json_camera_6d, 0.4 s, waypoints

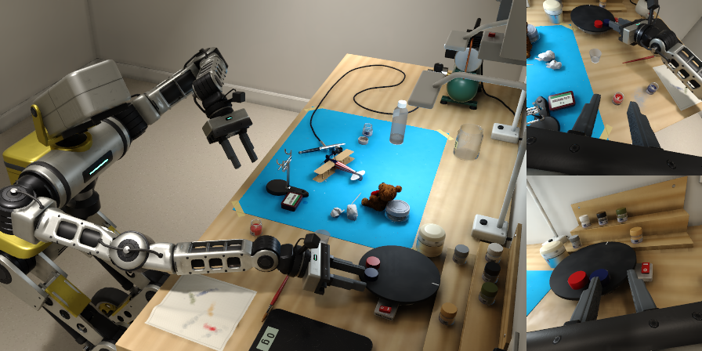R 206 221 1250, 96 26 8, -9 56 -83, 38. L -45 -38 1426, 45 88 -14, -80 33 -50, 40. Camera 935, 1 -83 -56
{"right": {"position": [0.206, 0.221, 1.250], "rotation": [0.261, -0.787, -0.559, -0.087, 0.558, -0.826], "gripper": 0.038}, "left": {"position": [-0.045, -0.038, 1.426], "rotation": [0.393, -0.340, -0.855, -0.801, 0.331, -0.500], "gripper": 0.040}}

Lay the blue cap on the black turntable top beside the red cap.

{"right": {"position": [0.213, 0.222, 1.249], "rotation": [0.214, -0.800, -0.561, -0.089, 0.556, -0.827], "gripper": 0.038}, "left": {"position": [-0.045, -0.038, 1.426], "rotation": [0.393, -0.340, -0.854, -0.801, 0.331, -0.500], "gripper": 0.040}}
